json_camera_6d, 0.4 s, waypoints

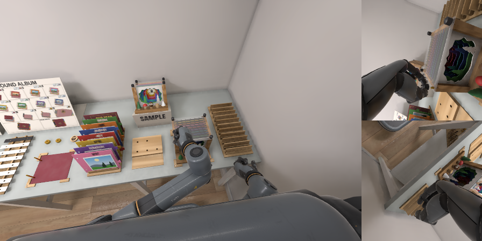R 322 199 678, 64 -30 71, -71 10 69, 15, tips 16 31 123, 25 63 124, 6 62 124, -13 40 66. L -22 86 672, -59 23 78, -19 89 -41, 2, tips 17 -34 123, 25 -60 124, 6 -45 64, -14 -43 57. Base. Head -8 55. Camera 777, 0 -57 -82
{"right": {"position": [0.322, 0.199, 0.678], "rotation": [0.282, 0.947, 0.152, -0.715, 0.101, 0.692], "gripper": 0.015, "thumb": [0.016, 0.031, 0.123], "index": [0.025, 0.063, 0.124], "middle": [0.006, 0.062, 0.124], "ring": [-0.013, 0.040, 0.066]}, "left": {"position": [-0.022, 0.086, 0.672], "rotation": [0.788, 0.385, 0.481, -0.188, 0.893, -0.408], "gripper": 0.002, "thumb": [0.017, -0.034, 0.123], "index": [0.025, -0.060, 0.124], "middle": [0.006, -0.045, 0.064], "ring": [-0.014, -0.043, 0.057]}, "base": [0.000, 0.000, 0.000], "head": [-0.138, 0.960]}

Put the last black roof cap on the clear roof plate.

{"right": {"position": [0.322, 0.200, 0.678], "rotation": [0.288, 0.946, 0.151, -0.715, 0.107, 0.691], "gripper": 0.015, "thumb": [0.017, 0.031, 0.123], "index": [0.025, 0.063, 0.124], "middle": [0.006, 0.062, 0.124], "ring": [-0.013, 0.040, 0.066]}, "left": {"position": [-0.022, 0.094, 0.678], "rotation": [0.787, 0.353, 0.506, -0.188, 0.918, -0.349], "gripper": 0.000, "thumb": [0.020, -0.044, 0.120], "index": [0.024, -0.051, 0.121], "middle": [0.006, -0.045, 0.064], "ring": [-0.013, -0.043, 0.057]}, "base": [0.000, 0.000, 0.001], "head": [-0.138, 0.959]}
